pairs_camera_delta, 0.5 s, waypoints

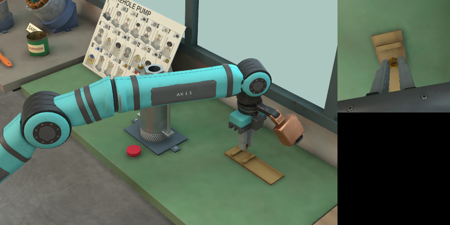R 224 91 1499, 0 83 57, 75 -37 54, 16. Camera 1779, 0 -82 -57

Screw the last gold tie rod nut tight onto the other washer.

position x=-123 y=-136 z=-58 rotation rx=+0.0 ry=-12.0 rz=-8.3 grip=-6
